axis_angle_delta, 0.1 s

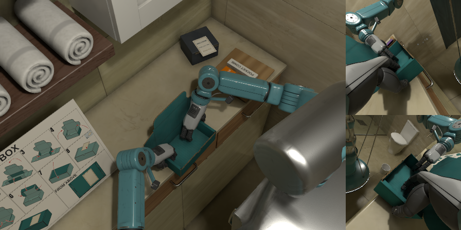R 464 -116 880, 1 -10 -99, -9 99 -10, 51, tips 16 12 124, 21 81 125, 4 75 126. L 445 50 882, 0 -3 -100, -7 100 -3, 4, tips 15 -47 121, 21 -66 123, 5 -67 123. Base. Camera 30 366 2010, 40 -35 -84, -71 -71 -4

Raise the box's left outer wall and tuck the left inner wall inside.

right position: -0.1 -0.2 -1.0; rotation: -0.99 0.12 0.01 1.5; gripper: 5.4; thumb: -0.1 0.1 0.0; index: 0.1 0.5 0.1; middle: 0.0 0.4 0.1
left position: 0.2 -0.3 0.3; gripper: 0.0; thumb: 0.4 -2.6 -1.5; index: -0.1 1.9 -0.6; middle: 0.0 0.6 -0.2
base: 0.0 0.0 0.0
